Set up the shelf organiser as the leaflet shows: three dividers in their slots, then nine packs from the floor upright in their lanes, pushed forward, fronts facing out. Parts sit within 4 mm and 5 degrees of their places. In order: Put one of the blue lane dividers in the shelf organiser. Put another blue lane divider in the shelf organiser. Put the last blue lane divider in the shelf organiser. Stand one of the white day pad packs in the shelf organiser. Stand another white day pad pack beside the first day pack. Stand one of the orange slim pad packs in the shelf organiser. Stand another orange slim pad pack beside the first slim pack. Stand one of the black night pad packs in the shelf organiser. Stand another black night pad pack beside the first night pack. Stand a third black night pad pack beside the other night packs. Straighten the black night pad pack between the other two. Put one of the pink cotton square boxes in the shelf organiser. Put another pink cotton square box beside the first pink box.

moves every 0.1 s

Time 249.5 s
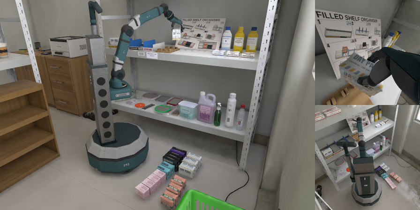C523 R543532745501591542600500498051t515513625i521578625m504580625e444526682

R468502558500487500500i500498500
R465502557500487500500t501508500i500496500
R462500555500487500500t501509499m500496499
R460500553500487500500i500495499
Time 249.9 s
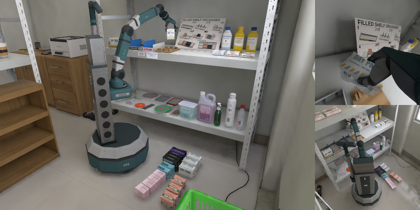C523 R529532768493591541598500518050t515514625i521578625m504580625e443527688

R458500552500487500500i500496499
R455499549500487500500t500505500i500497500m500497500
R453500547499487500500t500504500i500499500
R451500545499487500500t500503500m500498500
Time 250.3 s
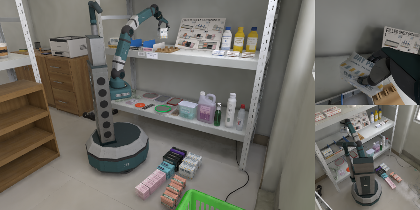C523 R511532787485592538593500536050t515514625i521578625m504580625e442529695

R449500543500487500500t500503500
R447500541500487500500i500499500
R445499538500487500500i500498500
R444500535500487500500t500507499i500497499m500497499
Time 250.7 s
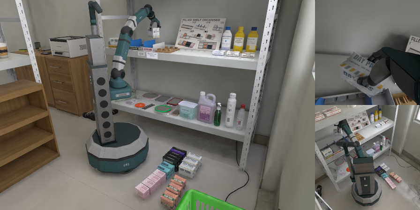C523 R489532804479592533585500553052t515512625i521578625m504580626e439530701

R442500532500488500500t501510499i500494499m500496499
R441500530500488500500
R440499527500488500500
R439499525500487500500t500507499i500497500
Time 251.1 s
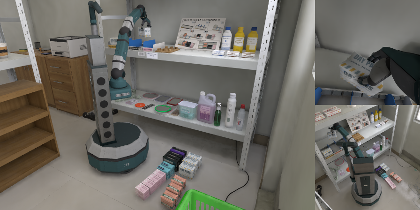C523 R465532816474592528573500568048t515515625i521576625m504579625e434532707

R438499522500488500500t500505499i500498500m500497500
R437499520500488500500t500504500i500499500
R436499518500488500500t500503500m500498500
R437500516501488500500t500503500i500499500
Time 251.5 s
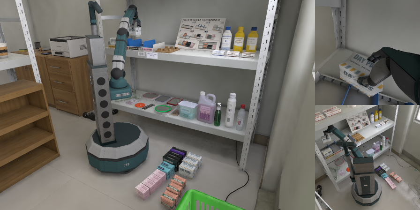C523 R440532824470592523560500580050t515513625i521578625m504580626e428535714

R441500514501489500500
R448499512500491501500
R462500509500494501500t500506500i500497500
R475500505500496501500m500497500
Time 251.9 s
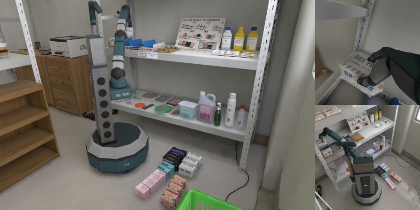C523 R419532829467592519549500587051t515513625i521578625m504580626e423539721

R487498501t500507500
R495499501500499500500
Rt500506499m500497499
Rt500504499
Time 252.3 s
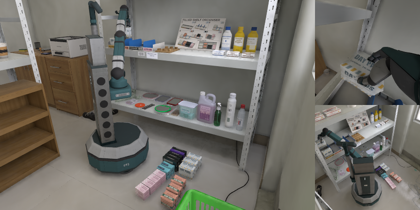C523 R416532829466592518547500588050t515514625i521578626m504580626e422540723

R500500500i500498499
Rt500503500i500499500
Rt500504500
Rt500507500i500497500
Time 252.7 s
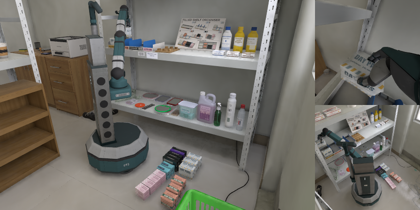C523 R416532829466592518547500588052t515512625i521578626m504580625e422540723

Rt501510499i500494499m500496499
Rt501511499
Rt500508499i500496499
Rt500506500i500498500m500497500
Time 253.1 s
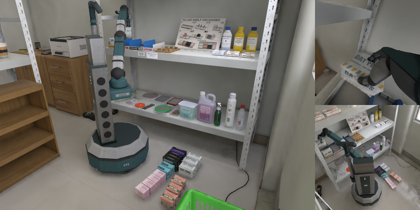C523 R416532829466592518547500588047t515515624i521576625m504579625e422540723

Rt500504500
R500502499t500503500i500499500m500498500
R500506498t500503500i500499500
R499511496
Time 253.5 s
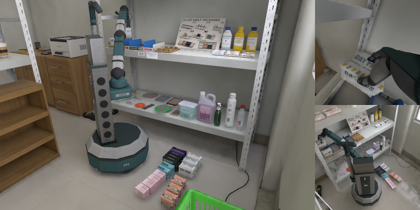C523 R416534829466592518547500588050t515513625i521578625m504580626e422538720

R499514494t500503500
R498516492t500504500
R498515490t500506500i500497500
R498514489t501509499i500496499m500497499
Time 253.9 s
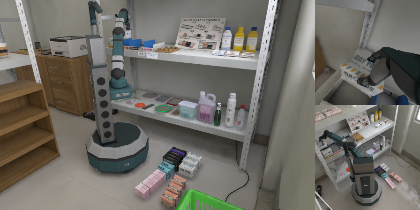C523 R415540826466592518547500588051t515512625i521578625m504580626e421532709

R497515488500500501500t501511498i500495499m500496499
R496516488
R496516487t500506499i500497500
R495515487500500501500t500503500i500498500m500497500
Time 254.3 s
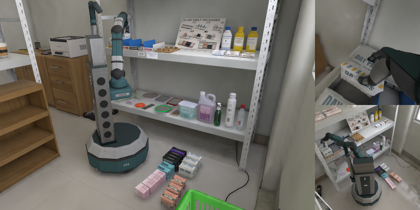C523 R413547821465592518547500588047t515516624i521577625m504579625e421528700

R494513486t500502500i500499500m500498500
R494511487501500501500
R494510488t500503500
R495508490500500501500t500503500i500499500
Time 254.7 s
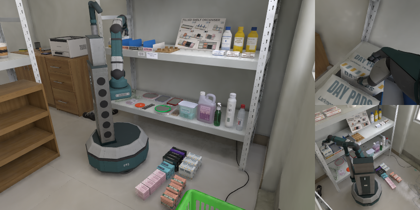C523 R411553816464591520547500588050t515513624i521578625m504580626e420525692

R496507494
R498505497t500505500i500498500
R499503499t500507500i500496500
R500502499t500506500i500498500
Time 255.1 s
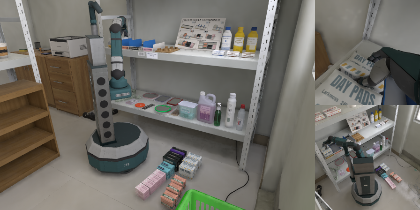C523 R409555814463591519547500588050t515513625i521578625m504580626e420525689

R500502499t500498500i500504500m500504500
Rt500491500i500512500m500510500
R500500500t500489500i500513500m500511500
Rt500490499i500511499m500510499
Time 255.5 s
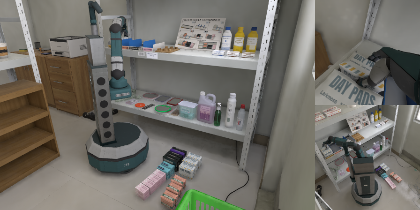C523 R409555814463591519547500588065t515507625i521588626m504588626e420525689

Rt500492499i500505499m500505499
Rt500494499i500501500m500501500
hold
hold
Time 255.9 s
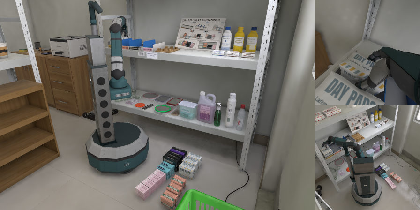C523 R409555814463591519547500588077t515500624i521592625m504592625e420525689

hold
R501497499
R501493499t499500500
R502485498
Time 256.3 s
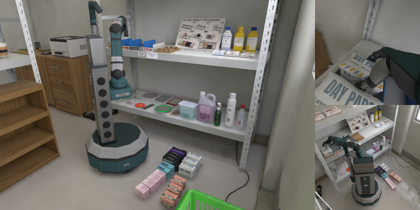C523 R410554814463591519547500588077t515499624i521592625m504592626e420525689

R503478498t499494500i500506500m500506500
R503473498500501500500t500493500m500507500
R502471499t500494500i500505500
R501475500t501499500
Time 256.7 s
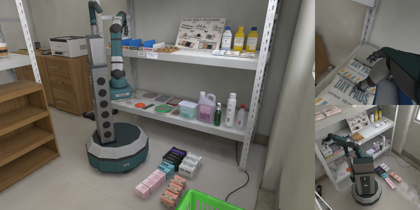C523 R411543813463591520547500588089t515493624i521598625m504598626e420525692

R500483500
Rt500502500
R499497500
hold
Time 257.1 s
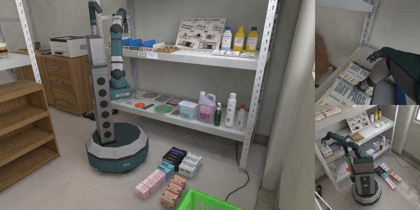C523 R411539813463591520547500588088t515495624i521598625m504599626e420526693

R500500500
hold
hold
hold
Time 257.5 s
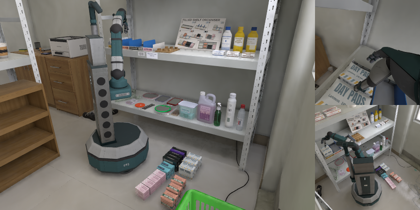C523 R411539813463591520547500588088t515495624i521598625m504599626e420526693

R509500498500502500500t500491498i500511497m500511498
R521500496500504500500t500486495i500515495m500515496
R538500492500507500500
R553499489501510499500
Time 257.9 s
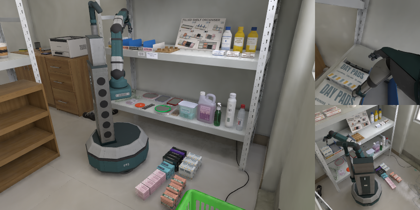C523 R422539811465591522554500584096t515483620i521612621m504612622e422525691

R564500485501513499500
R571500483501514499500
R573500480501515498500
R574500477502514498500
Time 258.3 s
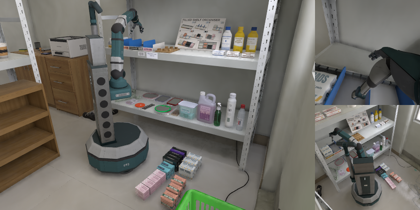C523 R451539804471591531570498571096t515481619i521613621m504613622e425524686

R573500473502514497500
R572500470502514497500
R569500465502514497500
R567500461502514496500
